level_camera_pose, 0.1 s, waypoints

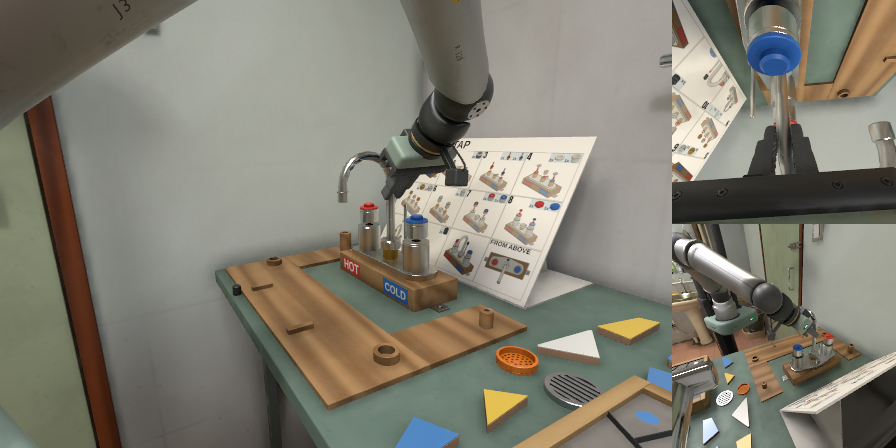R 100 105 689, -34 69 64, -89 0 -47, 15. Base. Camera 285, -1 23 97, 100 4 0
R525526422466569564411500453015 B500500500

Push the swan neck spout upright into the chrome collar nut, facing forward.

R525529422466569563411499454008
